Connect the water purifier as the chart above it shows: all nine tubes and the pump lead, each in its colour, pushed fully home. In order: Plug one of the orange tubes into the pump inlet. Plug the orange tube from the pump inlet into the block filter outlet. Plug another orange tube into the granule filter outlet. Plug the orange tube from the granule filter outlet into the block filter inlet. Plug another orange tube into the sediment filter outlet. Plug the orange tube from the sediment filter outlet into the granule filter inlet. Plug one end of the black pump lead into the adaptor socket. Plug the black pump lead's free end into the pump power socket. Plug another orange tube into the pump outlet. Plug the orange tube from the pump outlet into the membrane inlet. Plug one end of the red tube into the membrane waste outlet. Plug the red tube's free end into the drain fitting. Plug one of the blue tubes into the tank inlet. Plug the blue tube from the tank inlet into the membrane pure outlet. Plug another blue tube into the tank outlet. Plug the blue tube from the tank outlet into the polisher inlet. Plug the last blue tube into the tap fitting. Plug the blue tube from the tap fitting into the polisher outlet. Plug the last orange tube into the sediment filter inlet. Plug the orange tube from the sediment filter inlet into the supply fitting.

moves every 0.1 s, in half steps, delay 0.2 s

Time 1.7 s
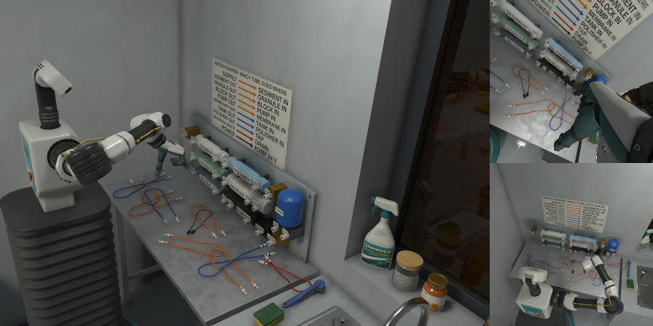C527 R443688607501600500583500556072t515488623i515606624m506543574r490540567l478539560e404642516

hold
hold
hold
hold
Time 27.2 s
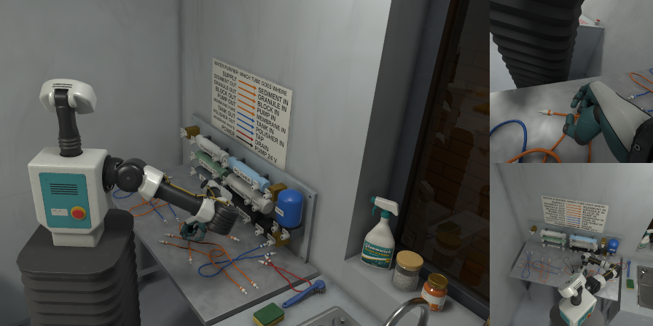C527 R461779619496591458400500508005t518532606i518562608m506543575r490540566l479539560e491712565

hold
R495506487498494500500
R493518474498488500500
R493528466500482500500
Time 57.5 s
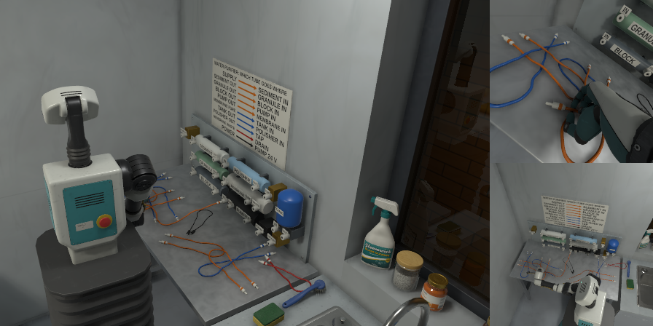C527 R384791711487598514571500571006t518532606i518562607m507543571r490541562l478540556e401743610

Rm500500502r500500502
R503488497r500500502l501500501
R503474495t500501500i500498500r500499502l501499501
R506458491t500507498i501493497m500500498r500499499l501500499
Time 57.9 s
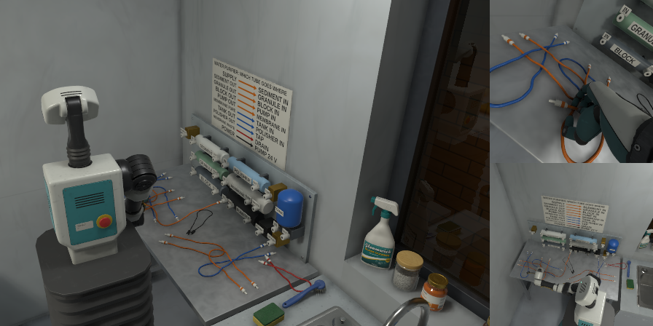C527 R384791710487598514571500571013t517528606i517566608m507544574r490541564l478540558e401744610

R511446486t501511496i502489495m500500497r500500497l500500497
R516448483t500501500i500499500m500500501r500500501l500500501
R516460483t500496502i499505503l500500502
R511474486
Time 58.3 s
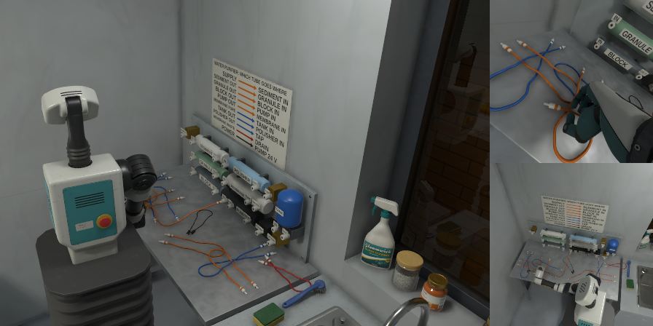C527 R387782708487598514571500570001t518535604i519558605m507543572r490540563l479539557e403745608

R506484489l500500501
R504492493
hold
hold
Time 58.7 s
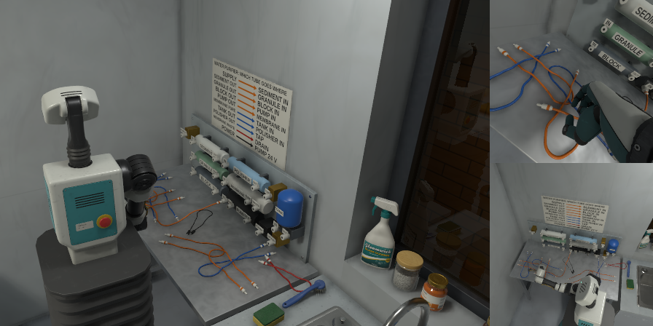C527 R389778706487598514571500570009t518530606i518564608m507544574r490540566l479539560e404746607

R496506507502496502500t500501500i500499500
R492518519505492505500t500503499i500497499m500500499l500500499
R487528524507488508500t500502500i500497500m499500500l501500500
R482536525508486510500t500503499i501497499m500500499r500500499l500500499
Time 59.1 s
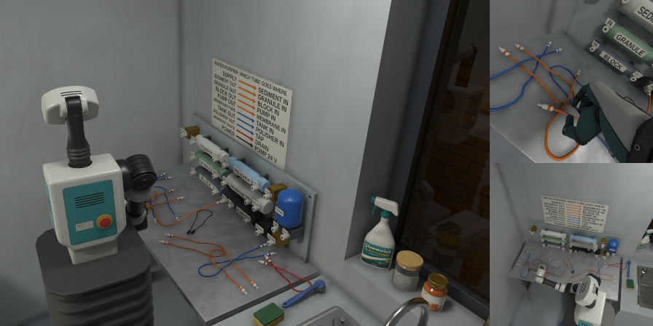C527 R388780708485598515569500572007t518531606i518563608m507544574r490540566l478539559e405746608

R486538519508488508500t500499500i500500501m500500501r500500501l500500501
R489538512507492506500t500502499i500497499m500500499r500500499l500500499
R493528505t500499501i499500500m500500501r500500501l501500500
R496518499i500501500
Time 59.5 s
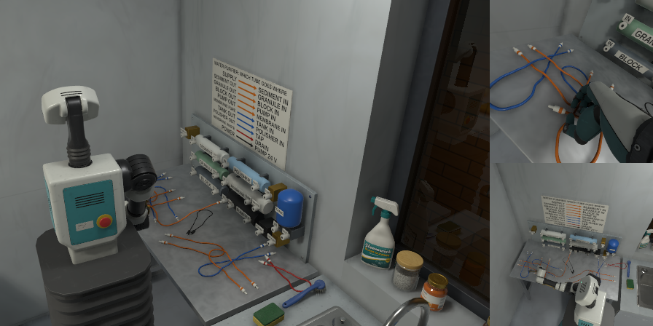C527 R385790713478596518562500578004t518533605i518560607m506543573r490540566l479539559e406746608

Rl500500501
R498500498
hold
hold
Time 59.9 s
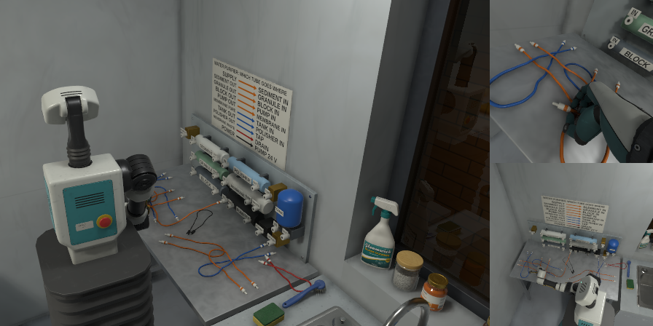C527 R384792713477596518562500578005t518533606i518562607m507543574r490540566l479539560e406746608

hold
Rt500504501i501496501
hold
Ri500495500
Ri500494499
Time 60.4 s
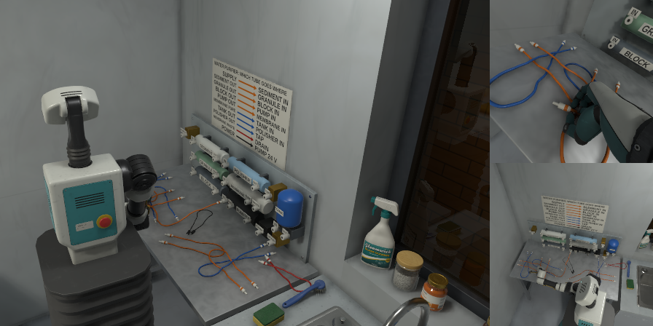C527 R384792714477596518562500578003t518534607i519560608m507543574r490540567l479539560e406746609

Ri500494499
Rt500502499i501495499
Rt500501499i501497499
Rt500503497i501495497m500500499r500500499l500500499
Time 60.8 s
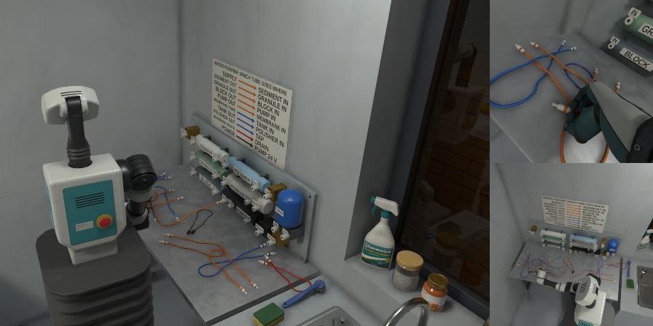C527 R384792714477596518562500578000t518536607i519555609m507543574r490540567l479539560e406746609

Rt500508495i501491495m500500497r500500497l500500497
Rt501511494i502489493l501500497
Rm500500497r500500497
R499492496m500500497r500500497l501501498
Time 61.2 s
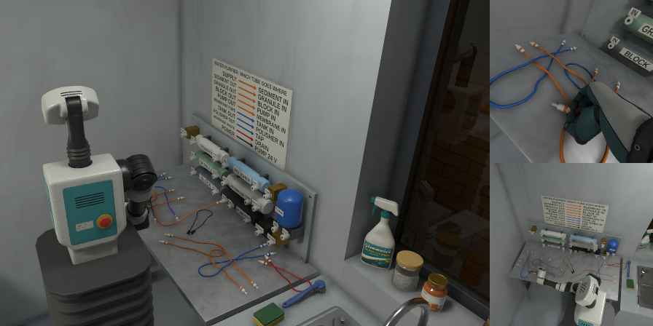C527 R384792714477596518562500578000t518536606i519554607m507544572r490540564l479539557e406746609

R499484496m500500497r500500497l501500498
R498476498t500509495i501491495m500500497r500500497l500500498
R500470498t500505497i501494497m500500497r500500497l500500498
R500468498t499504498i500495498m500500497l500500498
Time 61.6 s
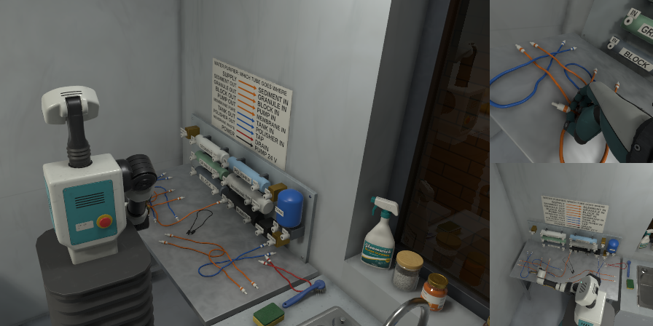C527 R384790713477596518562500578000t518537606i519554607m507544569r490540561l479540555e406746608

R500468498m500500497r500501497l500501498
R498474500t500505498m500500497l500501498
R498480500m500501498
Rr499501499l500501499
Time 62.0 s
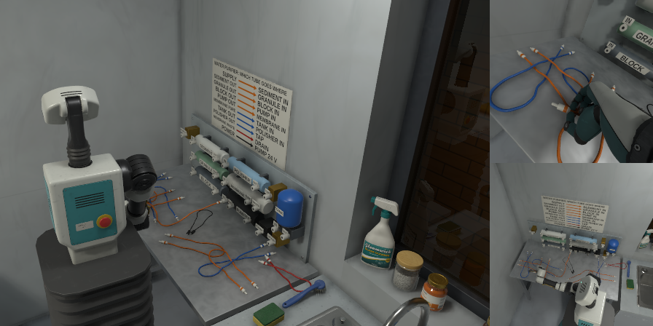C527 R384785713477596518562500578000t518536606i519554608m507544565r491541558l479540552e406746609

Rm500501499
Rr499501499
Rr500502499
R500492498502500502500
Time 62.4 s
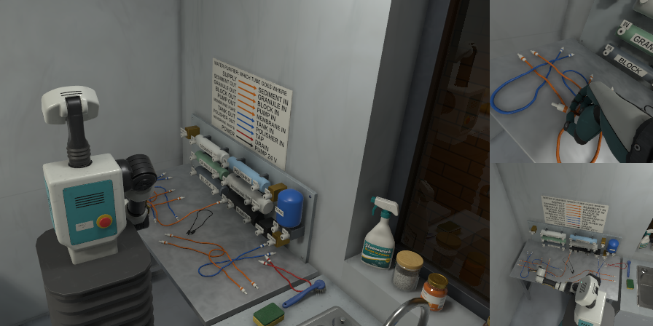C527 R384783714477596518562500578000t518536606i519554608m507545563r490542556l478542551e406746609

R501472496507504506500
R505448495512510511500
R519420490516520520500
R538406486518532529500
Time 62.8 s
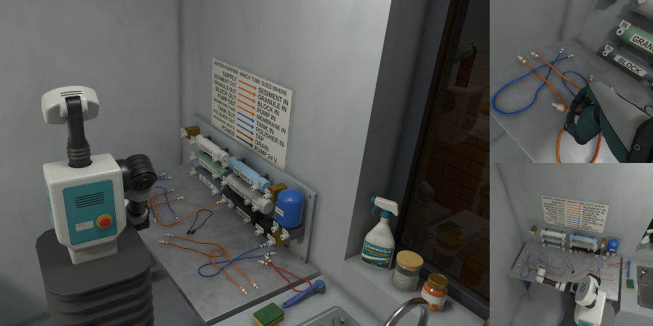C527 R385778714474594523565499576000t518536606i519554608m507545563r490543556l478542551e407747608

R558414480514544532500t500506497i501494497
R572434479506552530500t500507496i501493496
R581460477499556524500t500508496i501492496
R585476478494560519500t501509495i502491495
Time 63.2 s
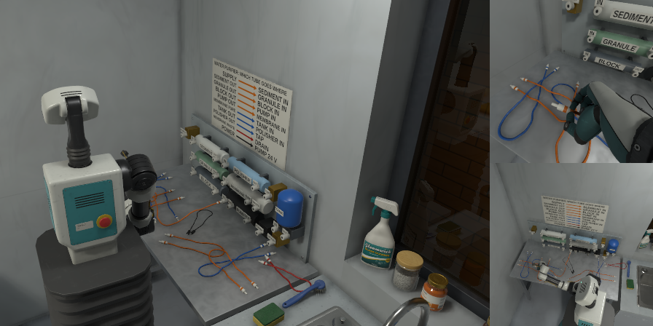C527 R396761711465584542584509554000t518536606i519553608m507545563r490543556l478542551e415749606

R585492478490562516500t501511494
R585500478489562512500t501512494i502490494
R587510478488562508500
R586516482487562503500
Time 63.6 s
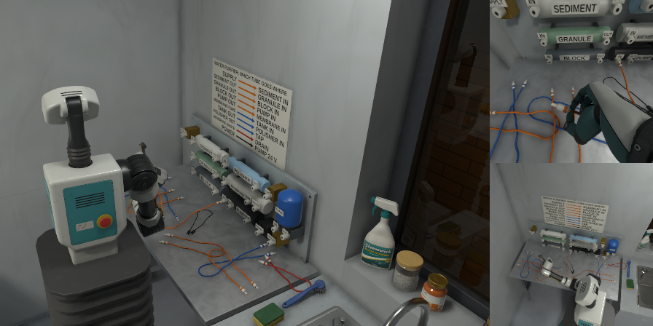C527 R412758707473582551596521517000t518536606i520553608m507545563r490543556l478542551e424747609

R587522484487564501500
R587526486489562502500
R592534489492562500500
R594540492495562497500t500510495i501491495
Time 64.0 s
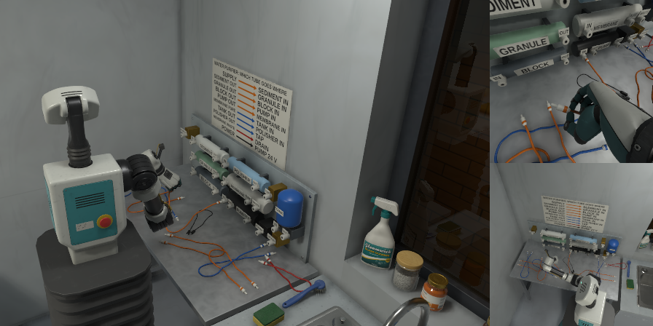C527 R431763704494585552593524471000t518536606i520553608m507545563r490543556l478542551e431743615

R589542497494562499500t500511494i501490494
R579542503492558500500t501512494i502489494
R560536507493546503500
R537524508497530503500i502489493
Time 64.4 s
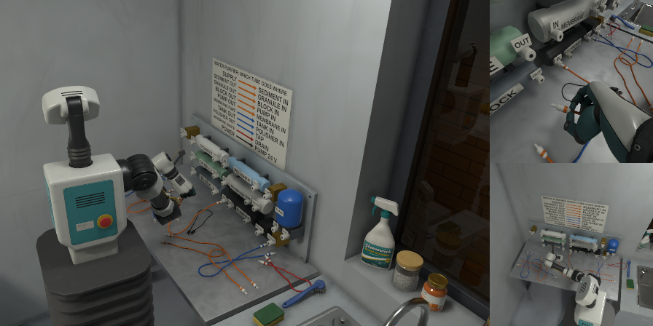C527 R454774703519588543566521428000t518536606i519553608m507545563r490543556l478542551e436737623

R525510509500514502500
R519500508t501511494i502490494
R511496505500500500500t500507496i501493496
R505494503t500506497i501494497
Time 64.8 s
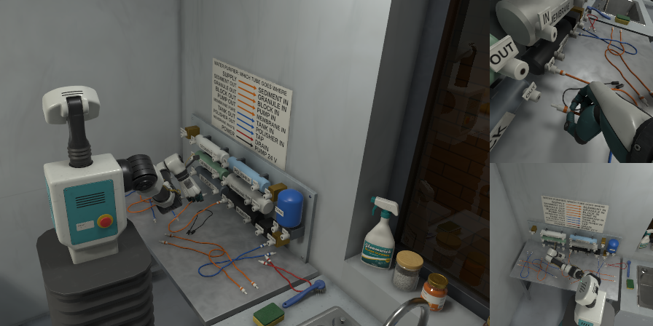C527 R461778705523589539555521419000t518536607i519553608m507545563r490543556l478542551e435732628

hold
hold
hold
R509498496
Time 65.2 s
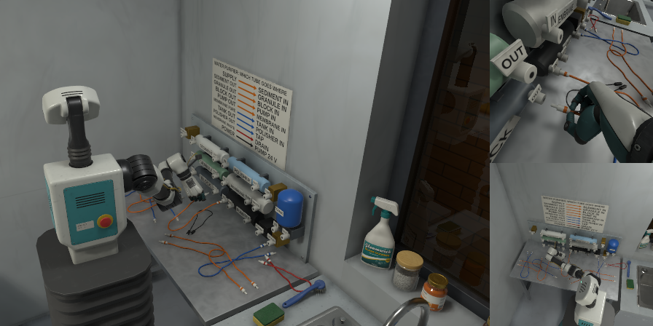C527 R462778707523589538555521419000t518536607i519553608m507545563r490543556l478542551e435731629

R517498496
R518496500
R515494505
R513494507
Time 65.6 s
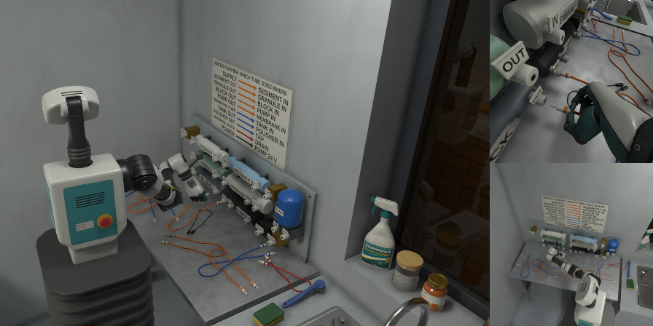C527 R465778707523589538555521419000t518536607i519553608m507545563r490543556l478542551e436731629

R509494506
R505494503
R506494501
hold
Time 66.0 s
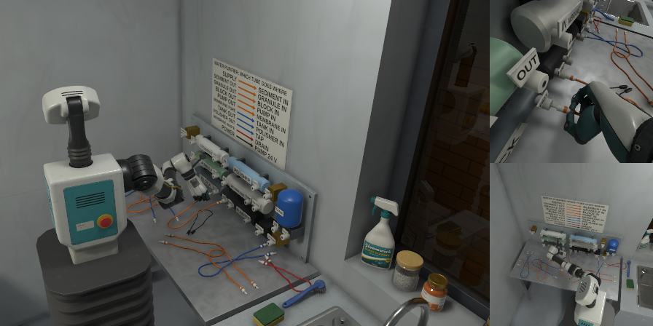C527 R467778708523589538555521419000t518536607i519553608m507545563r490543556l478542551e436729631

hold
Rt501508496i501493496
R502496498t500509495i501492495
Rt501510494i502491494
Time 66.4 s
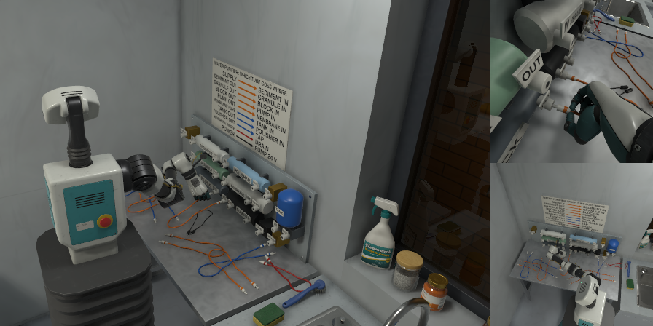C527 R467778709523590538555521419000t518536607i519553608m507545563r490543556l478542551e436729631

Rt501511494i502490494
Rt501512493i502489493
R502492500
R502490500i502489493
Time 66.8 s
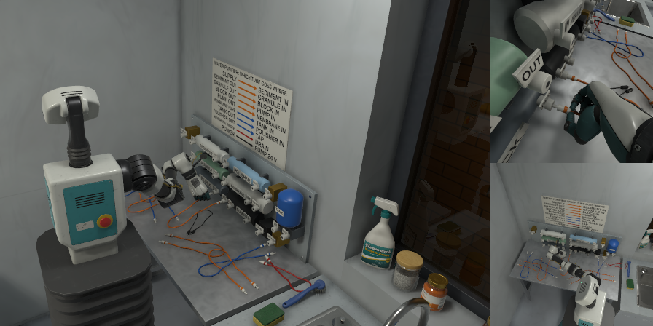C527 R467778709523589538555521419000t518536607i519553608m507545563r490543556l478542551e436729631

R503486503
R503486505
R505488503
R505492503
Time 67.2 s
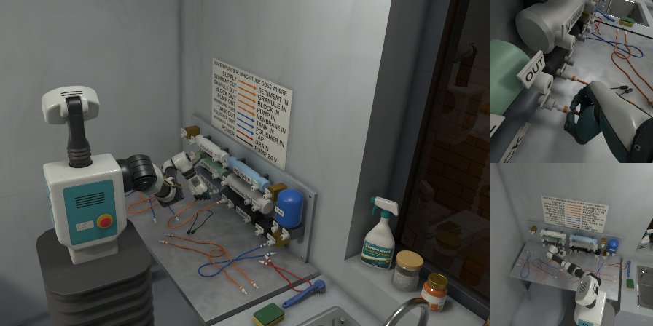C527 R467777709523590538555521419000t518536606i519553608m507545563r490543556l478542551e436728632

R507494504
R509494506
R510492510
R511490515
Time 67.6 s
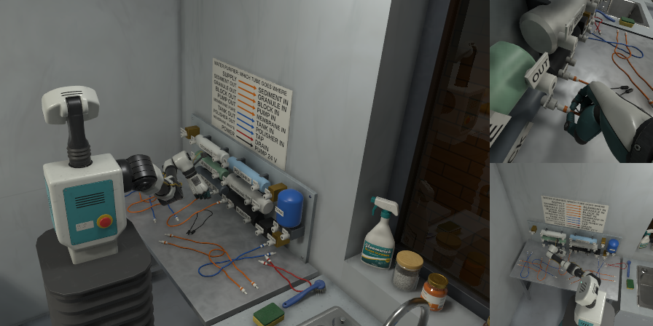C527 R468777711523590538555521419000t518536606i519553608m507545563r490543556l478542551e435727633

R514488513t501512494
R518484512
R523484509
R525484507
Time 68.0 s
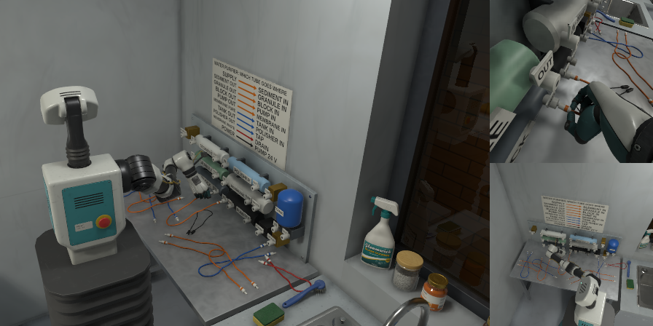C527 R468777711522590538555520419000t517538606i519555608m507545563r490543556l478542551e434724635

R525488506
R520492504
R509494498
R501492494
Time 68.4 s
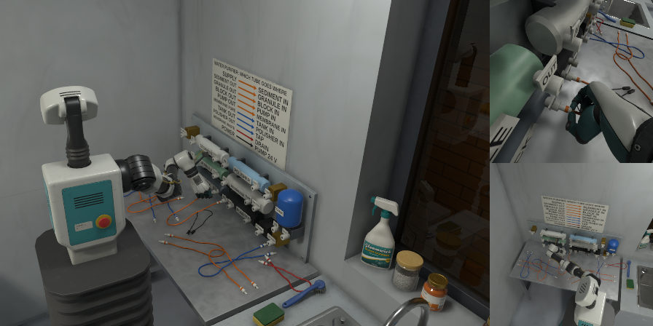C527 R469777711523590538555521419000t515538606i519555609m507545563r490543556l478542551e435725635

R499492494
R497492493
hold
hold
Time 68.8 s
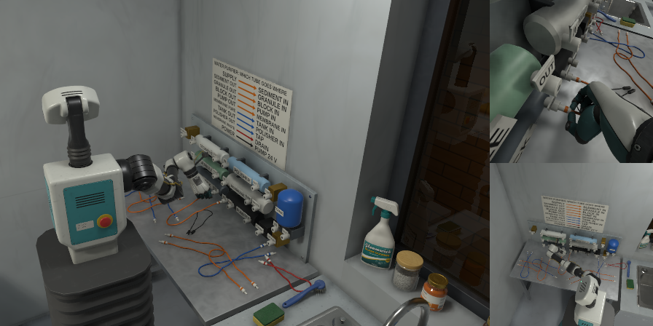C527 R469777711523589538555521419000t516538606i519554609m507545563r490543556l478542551e436726634

R502492498
R506492501
hold
hold
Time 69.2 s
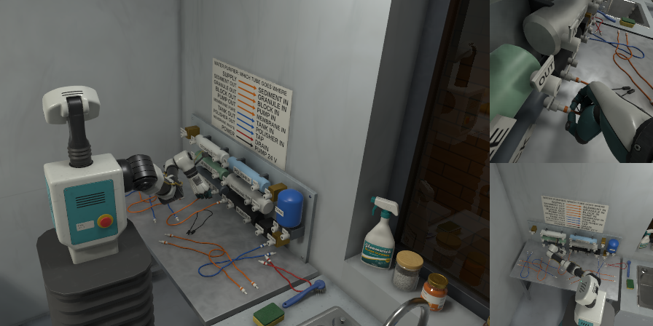C527 R469777711523590538555520419000t516538606i519554609m507545563r490543556l478542551e435726634

hold
Rt503509494i502489493m500500501r500500501
Rt502504497i501497496m500499505r500499502l501498502
Rt502497500i499505498m500499509r500499505l500499504
R506492499t501495501i498507499m499501507r500498505l500499505
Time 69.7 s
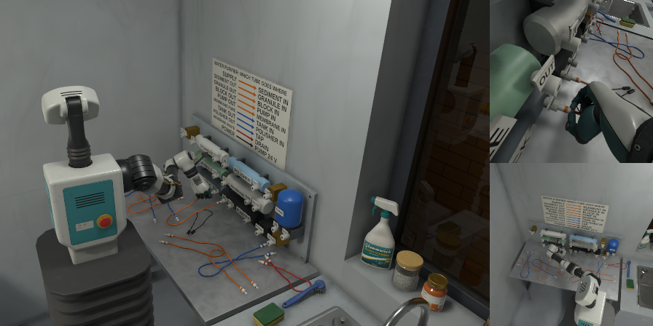C527 R469777711523590538555521419000t516537606i520554609m507544564r490543557l478541552e435726634

Rt502495501i499507500m499500506l500499504
Rt501496501i499504501m500500502r500500502l500500502
R492488492498500498500i500501500m500500502r500500502l500500502
R479476485495498495500m500499501r500500502
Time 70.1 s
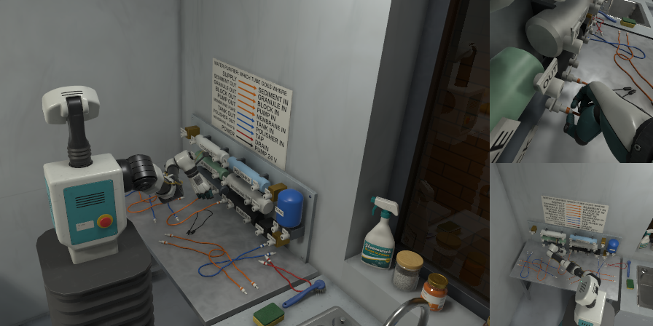C527 R470776711523589539555521419006t518532607i518562608m506544573r490541562l478539557e436725634

R458470478494492490500t500501499i500499500r500500502
R434470473497480487500r500500502l501500501
R418478472500472490500
R413488477504470493500r500499501
